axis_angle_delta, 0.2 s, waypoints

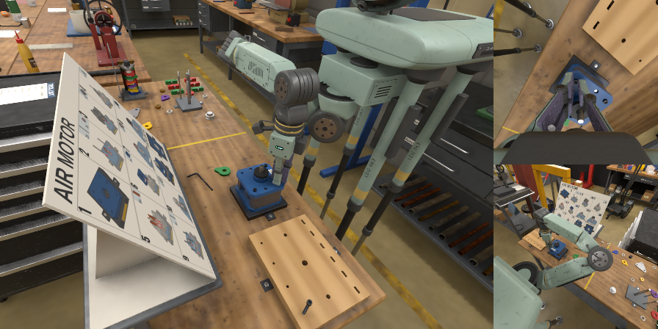R 487 121 80, 0 0 -100, 81 58 0, 8. Base. Camera 812 504 524, -39 -66 -64, -89 46 7

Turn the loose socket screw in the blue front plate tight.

position: -0.1 -0.1 -0.1; rotation: 0.00 0.00 -1.00 19.0; gripper: 0.7
base: 0.0 0.0 0.0
